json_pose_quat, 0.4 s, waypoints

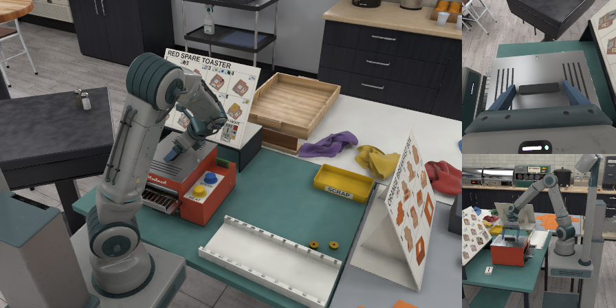R 464 63 189, 3 64 -76, 100 -5 0, 98. Base. Camera -420 -522 913, 75 33 -58, 40 -92 0
{"arm": {"position": [0.464, 0.063, 0.189], "rotation": [0.237, -0.679, -0.649, -0.248], "gripper": 0.098}, "base": [0.000, 0.000, 0.000]}

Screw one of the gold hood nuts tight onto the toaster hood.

{"arm": {"position": [0.463, 0.043, 0.215], "rotation": [0.232, -0.687, -0.644, -0.245]}}
